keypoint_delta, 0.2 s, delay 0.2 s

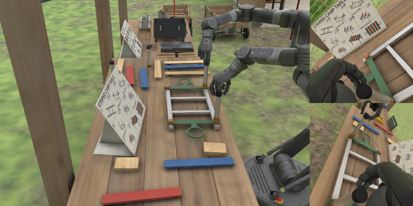R 298 718 1695, 1 100 1, -26 1 -97, 33, tips 15 23 124, 24 71 125, 6 71 125, -10 41 66, -22 39 59. L 303 717 1313, 0 100 0, 100 0 3, 33, tips 16 -23 124, 24 -71 126, 6 -70 125, -10 -40 64, -21 -39 60. Base. Camera 1717, -1 51 86, 100 1 0

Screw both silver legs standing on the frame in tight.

R499500499459501494542500506t500500500i500500500r500500500l500500500 L498501500486499541516499458t500500500i500500500m500500500r500500502l500500500 B500500500
